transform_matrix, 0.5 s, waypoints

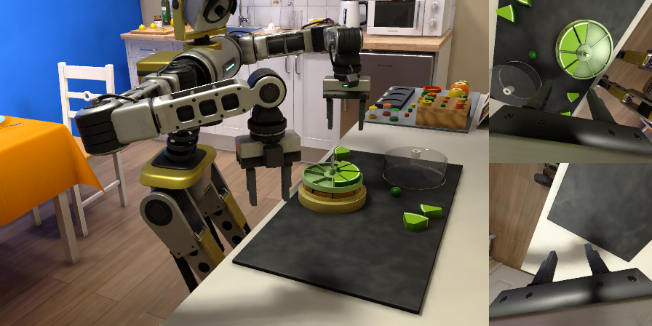R 304 -430 997, 0 0 -100, 89 46 0, 53. L 422 -35 1012, 1 -1 -100, -100 3 -1, 65. Base. Camera 480 -1226 1411, -25 89 -39, 97 25 -5
right matrix: -0.464 0.886 -0.001 0.304 0.886 0.464 0.001 -0.430 0.002 0.000 -1.000 0.997; gripper: 0.053
left matrix: -0.030 -1.000 0.006 0.422 -1.000 0.030 -0.008 -0.035 0.007 -0.006 -1.000 1.012; gripper: 0.065
base: 0.000 0.000 0.000

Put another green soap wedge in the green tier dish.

right matrix: -0.464 0.886 -0.001 0.304 0.886 0.464 0.001 -0.430 0.001 -0.001 -1.000 0.997
left matrix: 0.469 -0.883 0.000 0.391 -0.883 -0.469 -0.001 0.068 0.001 0.000 -1.000 0.937
